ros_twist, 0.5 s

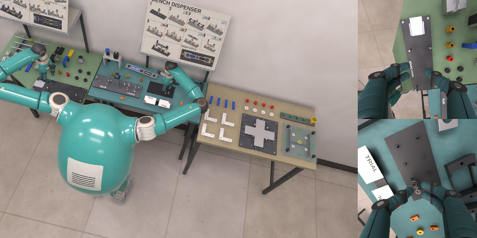R 506 -266 854, 0 1 -100, 95 -31 0, 15, tips 0 -17 145, 12 15 147, -12 16 147. L 314 406 948, 1 0 -100, 98 -18 1, 30, tips 0 24 146, 12 -23 146, -12 -23 146. Base. Camera -600 -367 2462, 49 -1 -87, 21 -97 13

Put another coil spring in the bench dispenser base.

right_twist: {linear: {x: -0.007, y: -0.032, z: -0.001}, angular: {x: 0.00, y: -0.01, z: 0.05}}
right_gripper: {position: 0.015}
right_thumb: {thumb_x: 0.000, thumb_y: 0.000, thumb_z: 0.000}
right_index: {index_x: 0.000, index_y: 0.000, index_z: 0.000}
right_middle: {middle_x: 0.000, middle_y: 0.000, middle_z: 0.000}
left_twist: {linear: {x: 0.000, y: 0.000, z: 0.000}, angular: {x: 0.00, y: 0.00, z: 0.00}}
left_gripper: {position: 0.030}
left_thumb: {thumb_x: 0.000, thumb_y: 0.000, thumb_z: 0.000}
left_index: {index_x: 0.000, index_y: 0.000, index_z: 0.000}
left_middle: {middle_x: 0.000, middle_y: 0.000, middle_z: 0.000}
cmd_vel: {linear: {x: 0.000, y: 0.000}, angular: {z: 0.000}}
